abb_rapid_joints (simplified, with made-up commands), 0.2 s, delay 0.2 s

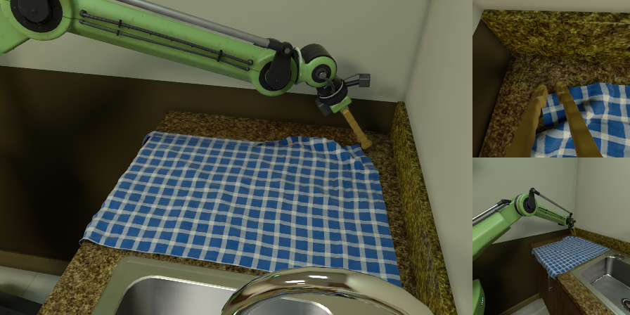R joints -26 62 109 -1 54 0, 1060 491 953, 52 25 -82, 44 -90 1, 13. Torso joints 269. Camera 1025 -463 1555, -24 77 -59, 95 30 0
MoveAbsJ [-26.0,62.4,109.4,-0.7,53.8,-0.2], v10, fine, tool0;
g_MoveTo 12.6;
Set_torso [269.3];

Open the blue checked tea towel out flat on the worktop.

MoveAbsJ [-25.9,63.9,110.8,-0.4,53.8,0.2], v60, fine, tool0;
